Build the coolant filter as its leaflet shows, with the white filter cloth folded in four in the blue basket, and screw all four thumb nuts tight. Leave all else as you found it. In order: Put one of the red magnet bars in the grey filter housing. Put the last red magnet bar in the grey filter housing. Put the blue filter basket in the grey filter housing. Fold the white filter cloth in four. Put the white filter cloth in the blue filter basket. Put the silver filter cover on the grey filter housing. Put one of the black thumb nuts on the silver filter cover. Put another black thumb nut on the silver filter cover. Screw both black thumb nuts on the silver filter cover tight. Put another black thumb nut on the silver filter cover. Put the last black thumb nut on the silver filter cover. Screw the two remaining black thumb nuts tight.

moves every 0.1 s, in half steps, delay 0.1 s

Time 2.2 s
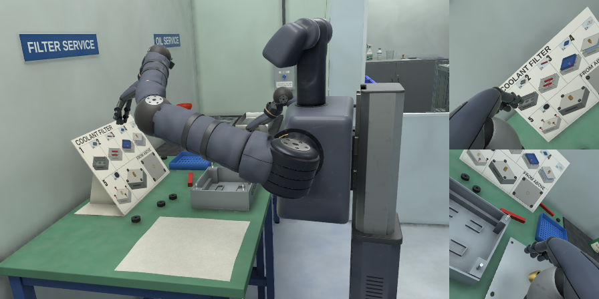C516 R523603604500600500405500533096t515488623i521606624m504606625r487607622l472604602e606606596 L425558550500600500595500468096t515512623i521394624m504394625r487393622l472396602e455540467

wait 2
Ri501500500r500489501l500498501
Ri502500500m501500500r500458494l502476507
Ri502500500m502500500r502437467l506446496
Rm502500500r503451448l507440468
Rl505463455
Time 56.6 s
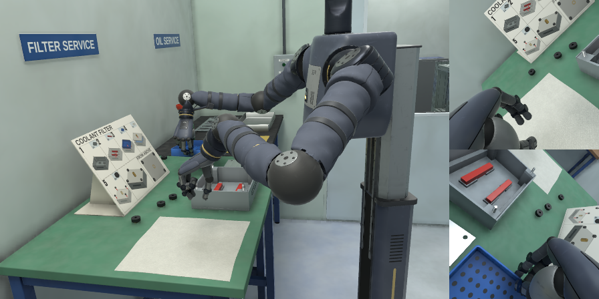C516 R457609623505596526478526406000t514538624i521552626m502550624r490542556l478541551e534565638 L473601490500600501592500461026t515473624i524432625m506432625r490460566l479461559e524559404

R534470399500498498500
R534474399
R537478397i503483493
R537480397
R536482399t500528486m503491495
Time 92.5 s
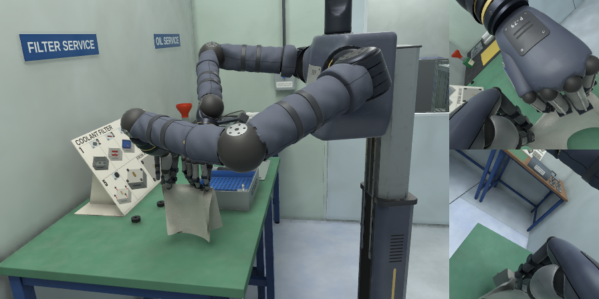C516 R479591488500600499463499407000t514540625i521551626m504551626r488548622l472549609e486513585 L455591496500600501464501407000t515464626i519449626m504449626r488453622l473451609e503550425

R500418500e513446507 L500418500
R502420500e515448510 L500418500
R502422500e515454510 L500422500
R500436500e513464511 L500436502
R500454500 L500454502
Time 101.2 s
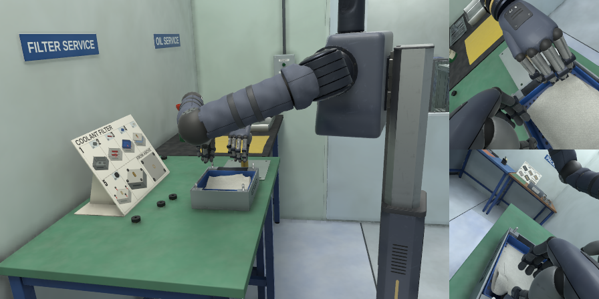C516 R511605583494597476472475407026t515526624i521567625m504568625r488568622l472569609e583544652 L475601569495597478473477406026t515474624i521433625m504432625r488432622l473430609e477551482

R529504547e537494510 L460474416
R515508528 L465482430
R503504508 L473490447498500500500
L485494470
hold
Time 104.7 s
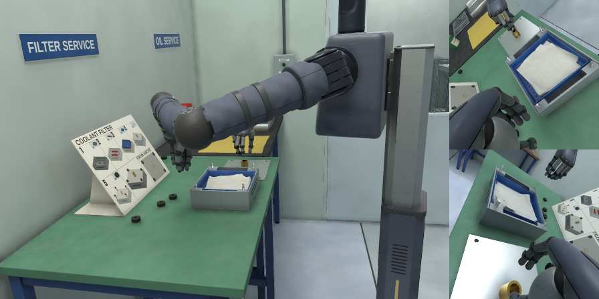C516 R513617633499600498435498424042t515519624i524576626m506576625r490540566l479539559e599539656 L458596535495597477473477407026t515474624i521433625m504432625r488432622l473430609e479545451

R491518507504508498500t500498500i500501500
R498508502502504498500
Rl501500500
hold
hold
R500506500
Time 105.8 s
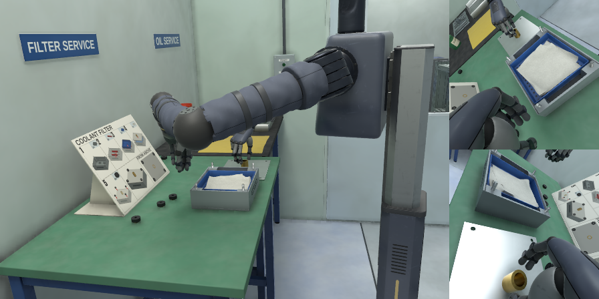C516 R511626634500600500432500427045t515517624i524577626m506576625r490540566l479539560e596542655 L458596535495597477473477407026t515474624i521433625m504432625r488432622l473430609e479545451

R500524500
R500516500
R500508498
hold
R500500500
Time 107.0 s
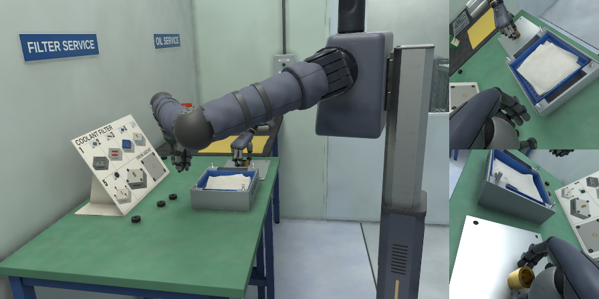C516 R512630634500600500432500427033t515522624i524570626m506571625r490540566l479539560e595545654 L458596535495597477473477407026t515474624i521433625m504432625r488432622l473430609e479545451

Rt500499500i500494500m500496500
Rt500499500i500499500m500496501
Rm500496500
Rm500495500
Rt500507499i499494499m500497499l500500499
Rt501518496i499489497m500493497r500500497l500500497
Rt502527492i498485495m499488494
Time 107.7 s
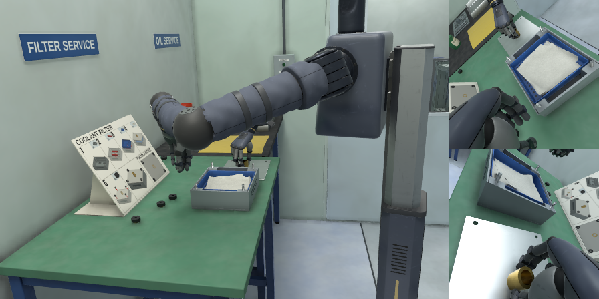C516 R511629634500600500432500427026t515524624i524565626m506565626r490540566l479539559e595545654 L458596535495597477473477407026t515474624i521433625m504432625r488432622l473430609e479545451

Rt503527491i498485495m499487494r500500497l501500497
Rt503527491i497484495m499487494r500500497l501501498
Rl501501498
Rr500500497l500500498
Rl500500498
Rt504527491r500501497l500500498
R500498500
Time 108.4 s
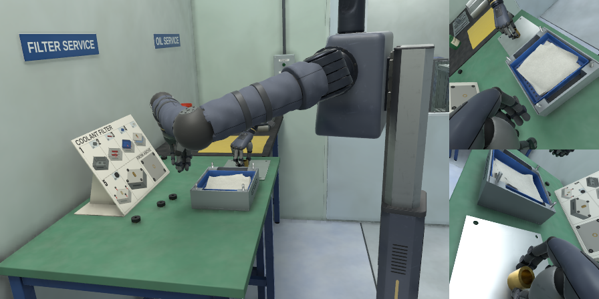C516 R511630634500600500432500427024t514525624i523564626m506564625r490540560l479540554e595545654 L458596535495597477473477407026t515474624i521433625m504432625r488432622l473430609e479545451

R500488500m500487495r500501498l500501498
R502472500
R504442498e517464510
R509414491502500502500r500501499l500501499
R510392477
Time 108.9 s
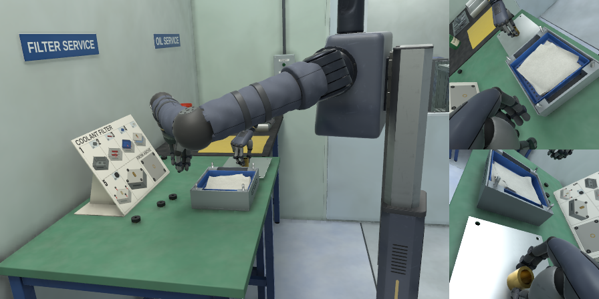C516 R512623634500600500432500427024t515525624i523564626m506564625r490541557l478541552e599539656 L458596536495597477473477407026t515474624i521433625m504432625r488432622l473430609e479545451

R508392463
R495404445r500501499
R485422428e486468503
R474436415e468470501
R467450408e454478497
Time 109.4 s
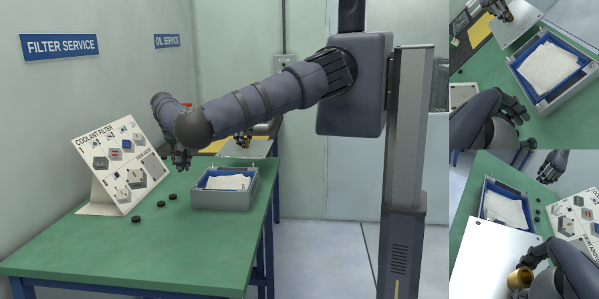C516 R511600621500600501432500427024t515525624i523564626m506564625r490543556l478542551e599530657 L458596536495597477473477407026t515474624i521433625m504432625r488432622l473430609e479546451

R464464404e439486492
R462476404e429492487 L500498498
R462486402e423494482
R462494402e422496478
R462500402e418498472
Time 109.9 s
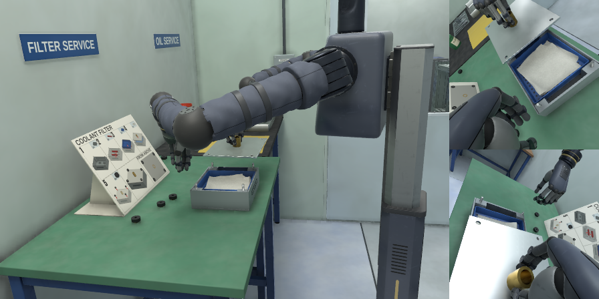C516 R502594598500600501432500427024t515525624i523564626m506564625r490543556l478542551e585528655 L458596535495597477473477407026t515474624i521433625m504432625r488432622l473430609e479545451

R462508402e417502465
R466518402e418510459
R471526409e426516458
R483528430e447518466
R496526455e468518477
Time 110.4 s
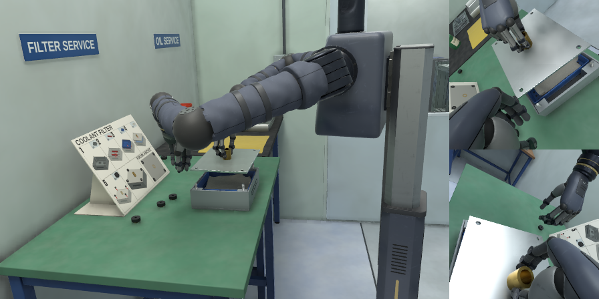C516 R493599573500600501432501427024t515525624i523564626m506564625r490543556l478542551e563530645 L458596535495597477473477407026t515474624i521433625m504432625r488432622l473430609e479545451

R504514480t501527491m499488495e489510491
R505502494e494502495
Re502496502
hold
hold
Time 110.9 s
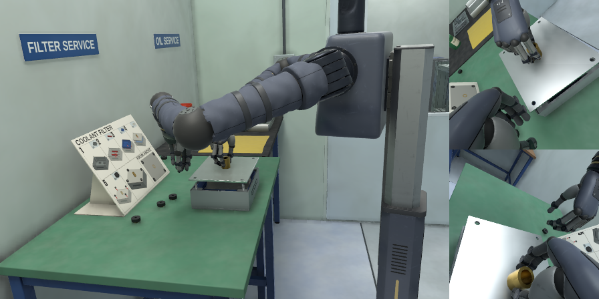C516 R492603567500600500432500427024t514525624i523564626m505564626r490543556l478542551e559532642 L458596535495597477473477407026t515474624i521433625m504432625r488432622l473430609e479545451

R502498500498500500500
R502500500498498500500
R502502500498496500500
R500500500498496500500
R500498500
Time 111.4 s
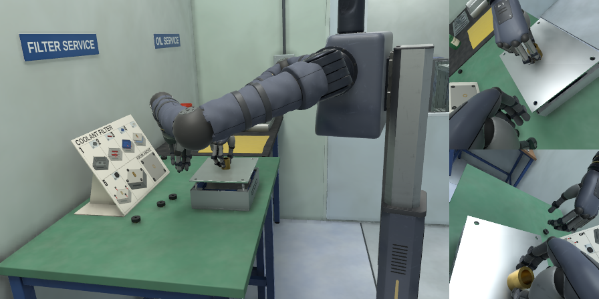C516 R492604567500600499433499426024t514525624i523564626m505564626r490543556l478542551e559533642 L458596535495597477473477407026t515474624i521433625m504432625r488432622l473430609e479545451

hold
hold
hold
hold
R504494498
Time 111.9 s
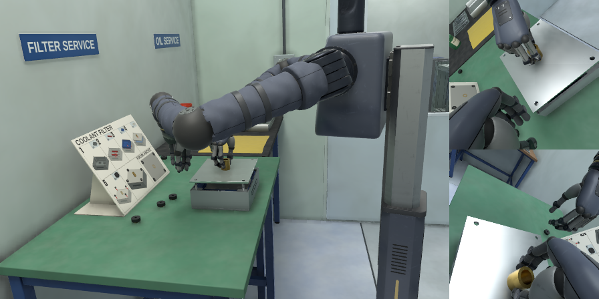C516 R492605567500600499433499425024t514525624i523564626m505564626r490543556l478542551e559534642 L458596535495597477473477407026t515474624i521433625m504432625r488432622l473430609e479545451

hold
hold
hold
hold
hold
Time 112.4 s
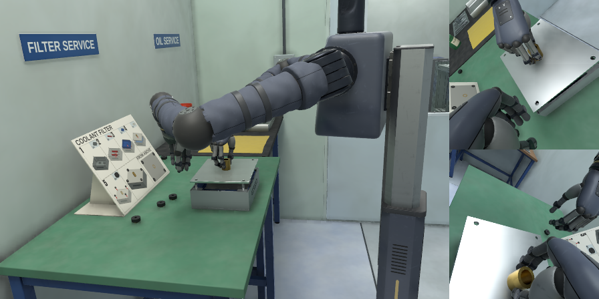C516 R492605567500600499433499425024t514525624i523564626m505564626r490543556l478542551e559534642 L458596535495597477473477407026t515474624i521433625m504432625r488432622l473430609e479545451

R502492498498502502500
hold
hold
R500494500
hold
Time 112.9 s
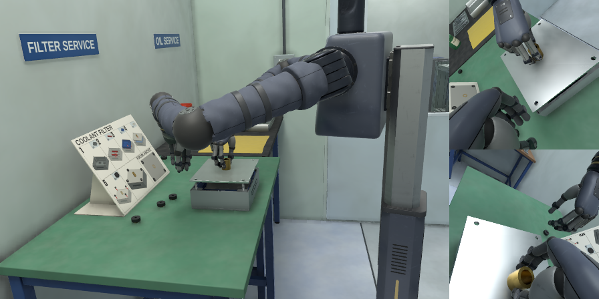C516 R492605567499600497433498426024t514525624i523564626m505564626r490543556l478542551e560534642 L458596535495597477473477407026t515474624i521433625m504432625r488432622l473430609e479545451

R500494500
hold
R502496500t504527491i498483494
R502500500502502500500
R500504500
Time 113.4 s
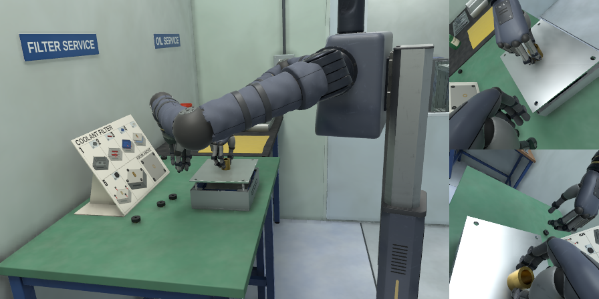C516 R492605567499600498433498426024t514525624i523564626m505564626r490543556l478542551e560534642 L458596535495597477473477407026t515474624i521433625m504432625r488432622l473430609e479545451

R500506498
R500506500
R502504500
hold
hold
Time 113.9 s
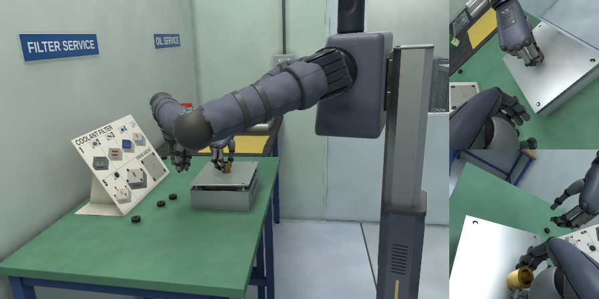C516 R492608567499600498432498427023t515525624i524564626m505563625r490543556l478542551e559536642 L458596535495597477473477407026t515474624i521433625m504432625r488432622l473430609e479545451

hold
R502496498
R502502498
R502508498
R500510500
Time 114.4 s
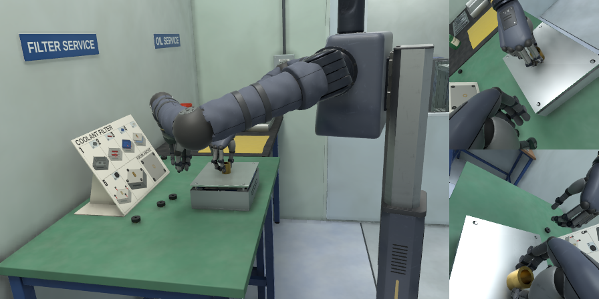C516 R492609567499600499432498427023t515525624i524564626m505563625r490543556l478542551e559537642 L458596535495597477473477407026t515474624i521433625m504432625r488432622l473430609e479545451

R500510500
R502506500
hold
hold
R502500498t501521494i498486496m501492497e494492497
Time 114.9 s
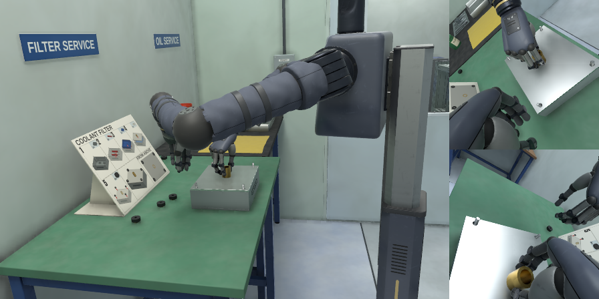C516 R492612567499600498432498427023t515525624i524564626m505563625r490543556l478542551e559538641 L458596535495597477473477407026t515474624i521433625m504432625r488432622l473430609e479545451

Rt500507499i499495499m500497499e494492497
Rt500499500i500501500m500501500
Rt500498500i500502500m499502500
R502500500t500498500i500504500m500503500
Rt500497500i500505500m500504500
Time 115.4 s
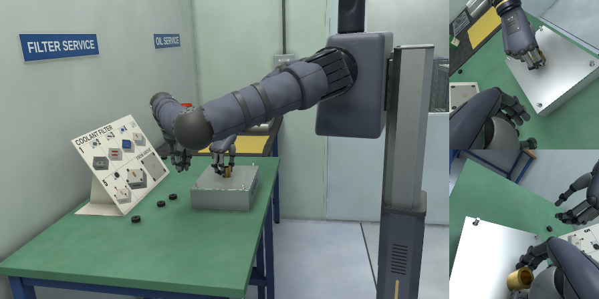C516 R492612567499600498432498427028t514522625i524566626m505565626r490543556l478542551e559537641 L458596535495597477473477407026t515474624i521433625m504432625r488432622l473430609e479545451

Rt501496500i499507500m501507500r500500503l501498503
Rt501499500r500499504l500499503
Ri500502500r500498507l501498505
Rt500502500i500500499r500499504l500499503
Rr500500504
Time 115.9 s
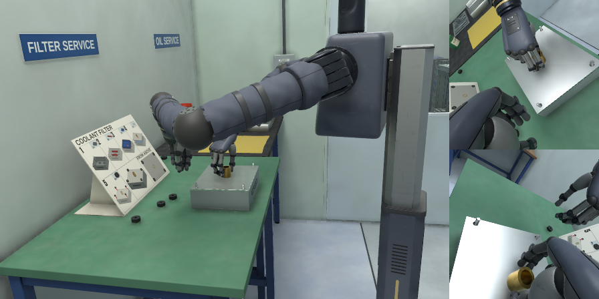C516 R492612567499600498432498427038t515520625i524573626m506572626r490541562l478540555e559537641 L458596535495597477473477407026t515474624i521433625m504432625r488432622l473430609e479545451

Rr500500502l500500502
Rr500500502
Rr500500502
Rl500500502
Rr500499501
Rl501500501
hold
R498500500
hold
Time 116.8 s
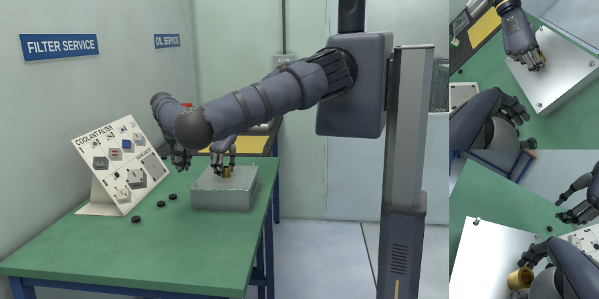C516 R492612567499600498432498427036t515521625i524573625m506572626r490540566l479540559e559537641 L458596535495597477473477407026t515474624i521433625m504432625r488432622l473430609e479545451

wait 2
Lt500501500i500498501
Lt500509501i501488502m500494501r500505497l500501500
Lt500522502i502479502m501481502r501519485l503513495
Lt500530500i502469499m502474502r502529464l507528479
Lt501526498i502473497m502474500r502520455l506528461
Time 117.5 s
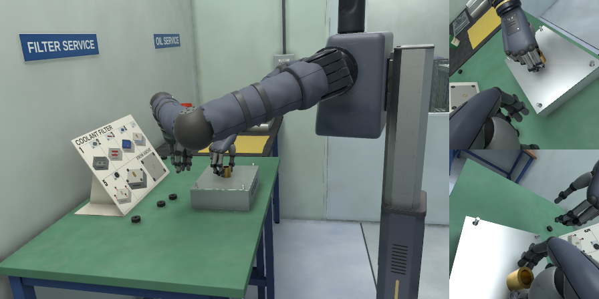C516 R492612567499600498432498427036t515521625i524573625m506572626r490540566l479540559e558537641 L458596535495597477473477407057t515489626i522416628m504420627r488447611l474440606e479545451

Lt500517497i501484497m502479498r501507463l503513461
Ll500502477
Lt500504499r500499495l500500492
Lr500500498l501500498
R500492502t500498500i500502500m501502500 L494500501t500488501i500509501m500508500l500500496
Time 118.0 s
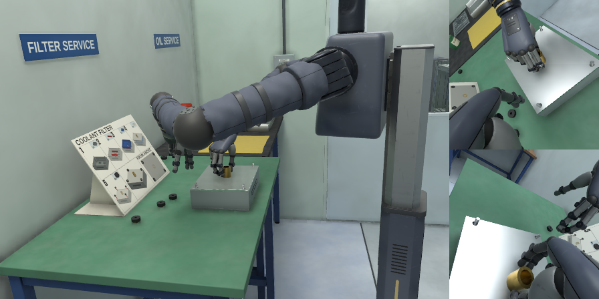C516 R492612567499600498432498427036t515521625i524573625m506572626r490540566l479540559e558537641 L458596535495597477473477407096t515512623i523395625m507394626r490460567l479461563e479545451

R500482502 L482502502502496500500t500488502i500512501m500512500r500500499
R498466502 L466506503504490500500t500488501i500512500m500511500l500500498
R492452501500502498500 L450514501506484499500t500490500i500510500m500511500
R476450502500508500500 L442520496508480499500t500491500i500511500m500512500
R454462501500520500500 L443526490508480499500t500491500i500511500m500512500
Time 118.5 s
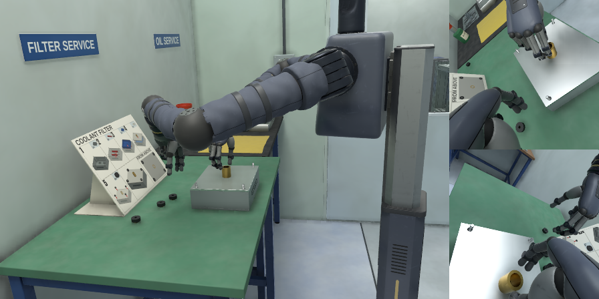C516 R491604567500600498431499427040t515519625i524574625m507574626r490540566l479540559e559534642 L450598536498598480481480404069t515495625i523412626m507410626r490460566l478461560e479546452

R431480503502528500500 L443530486508480501500t500490500i500511500m500512500
R417494502502532498500 L445532482508480501500t500491500i500504500m500505500
R412506499500530500500e452504457 L450536481508482501500t500493500i500505500m500506500
R412516497500528500500 L450536481508482501500t500500499m500503499
R414524497502528500500 L452538481508482501500t500494499i500507499m500507499r500499498l501500498
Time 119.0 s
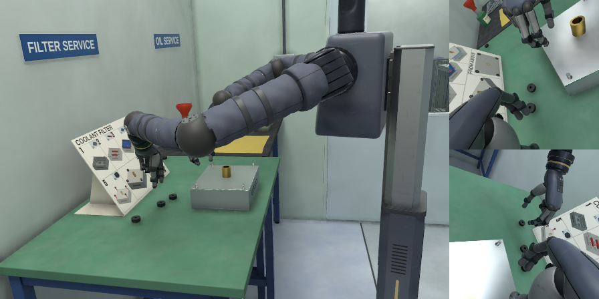C516 R471601568500600499415499447040t515519625i524574625m507574626r490540566l479540559e550532635 L436606532501599487498487401043t515482625i523424626m507424626r490460566l478461560e480550452

R416532497502528500500 L454540479508482503500t500498500i500502500m500502500r500499500l501500500
R420540498500526502500 L456542479508480503500t500492499i500503499m500503499r500500499l500500499
R426548497500526502500 L458544480508480503500t500501500i500497500m500498500r500500501l500500501
R434558497502528502500e463534430 L462544482508480503500
R444570498502530500500e469538427 L465544486508480503500
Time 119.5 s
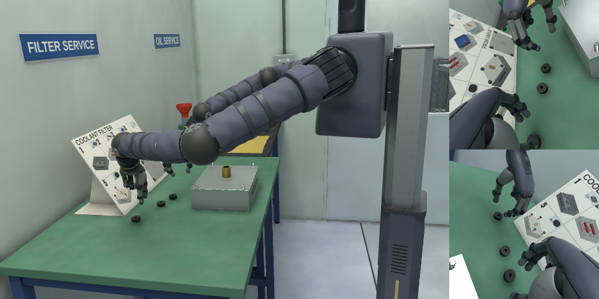C516 R450611567501600499405500469040t515519625i524574625m507574626r490540566l479540559e538539619 L424618527501600494516494401036t515478624i523427625m507427625r490460565l479461559e481555453

R460570500502526500500e478540435 L471538493508480503500
R478558500502520502500e491540455 L480528498506484503500
R492538501502514502500e500530476 L490516499504490502500
R500518502
hold
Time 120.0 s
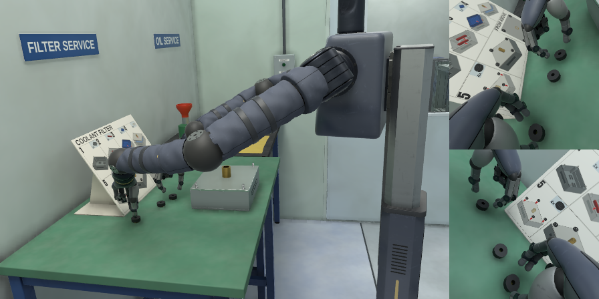C516 R442625567501600500401501488040t515519625i524574625m507574626r490540566l479540559e533549605 L418625525500600500530500404040t515480624i523425625m507426625r490460566l479461560e483559455

hold
hold
R500508500 L500508500
R502516500500500502500e506520497 L502518500500502500500
R502526500e509532491 L504526502
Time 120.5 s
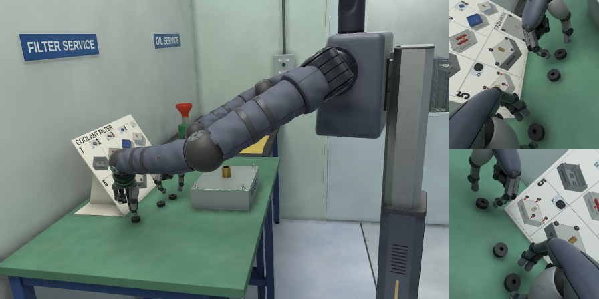C516 R442626567500600500401500488040t515519625i524574625m507574626r490540566l479540559e534550604 L418626525500600500529500404040t515480624i523425625m507426625r490460566l479461560e483559455

R500532502e509536487 L502530500
R500528500e507530487 L500528500
R500520498e505522488 L498520500
R500508500 L500510500
R502504500
